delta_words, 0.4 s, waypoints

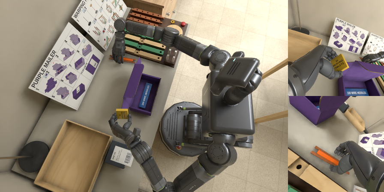R -145 972 595, 0 100 -3, -19 -3 -98, 47, tips 15 16 124, 21 78 125, 4 78 125, -13 78 122, -27 80 110. L -113 806 162, 1 55 84, 100 0 -1, 53, tips 14 -10 124, 20 -78 125, 3 -78 126, -12 -78 122, -28 -74 109. Base. Camera 999, 0 95 31, 100 0 0

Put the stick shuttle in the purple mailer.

R down 14 tipaway 0 close 3t500503500i500498500m500497500r500497500l500498500 L up 1 close 15t501476497i501513498m500507499r500504499l500500500 B500500500
